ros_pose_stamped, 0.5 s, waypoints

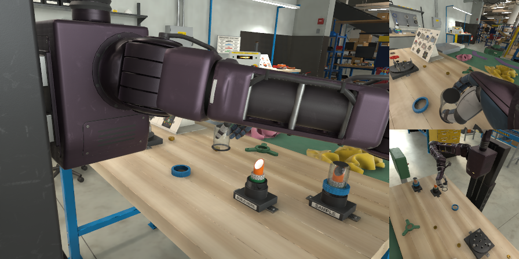R 374 -27 166, -20 54 -82, 94 35 0, 38, tips 13 13 104, 17 64 105, 3 64 105, -10 58 102, -23 60 92. Base. Camera -154 -488 380, 65 70 -29, 74 -67 4
pose: {position: {x: 0.3742, y: -0.0265, z: 0.1659}, orientation: {x: -0.544, y: -0.783, z: -0.172, w: 0.248}}
gripper: {position: 0.0382}
thumb: {thumb_x: 0.0126, thumb_y: 0.0134, thumb_z: 0.1044}
index: {index_x: 0.0175, index_y: 0.0644, index_z: 0.1051}
middle: {middle_x: 0.0031, middle_y: 0.0640, middle_z: 0.1047}
ring: {ring_x: -0.0104, ring_y: 0.0583, ring_z: 0.1024}
little: {little_x: -0.0229, little_y: 0.0597, little_z: 0.0921}
base: {forward: 0.0000, left: 0.0000, turn_left: 0.000}

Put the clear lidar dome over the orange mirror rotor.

pose: {position: {x: 0.4005, y: -0.1292, z: 0.1762}, orientation: {x: -0.544, y: -0.783, z: -0.171, w: 0.249}}
gripper: {position: 0.0235}
thumb: {thumb_x: 0.0138, thumb_y: 0.0247, thumb_z: 0.1031}
index: {index_x: 0.0170, index_y: 0.0570, index_z: 0.1041}
middle: {middle_x: 0.0033, middle_y: 0.0598, middle_z: 0.1038}
little: {little_x: -0.0228, little_y: 0.0596, little_z: 0.0921}
base: {forward: -0.0001, left: 0.0000, turn_left: 0.000}
